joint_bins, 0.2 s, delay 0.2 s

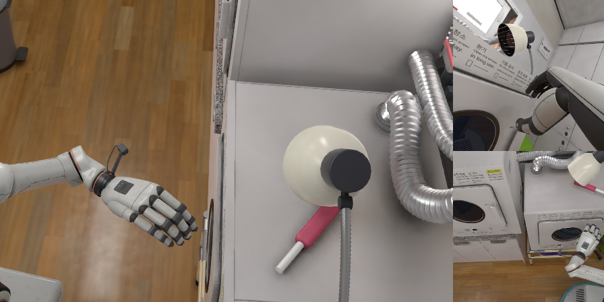R joints -67 -6 133 124 -107 -11, 471 249 1055, 76 -21 -62, 54 -33 77, 76, tips 21 18 177, 30 115 178, 5 115 178, -18 116 172, -39 118 155. Torso joints 384. Camera 637 -673 2492, -5 64 -77, 98 19 9

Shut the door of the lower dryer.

done
